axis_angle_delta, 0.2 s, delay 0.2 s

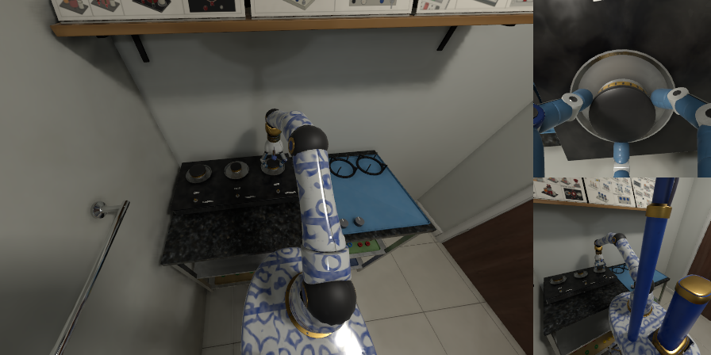R 657 22 119, 1 -1 -100, 60 80 -1, 66, tips 0 -41 146, 36 20 146, -36 20 146. Base. Camera 17 141 761, 64 -9 -76, -13 -99 0

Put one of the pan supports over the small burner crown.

position: 0.1 -1.7 2.8; rotation: -0.01 0.02 1.00 2.5; gripper: 7.9; thumb: 0.0 -0.9 0.0; index: 0.7 0.5 0.0; middle: -0.7 0.5 0.0
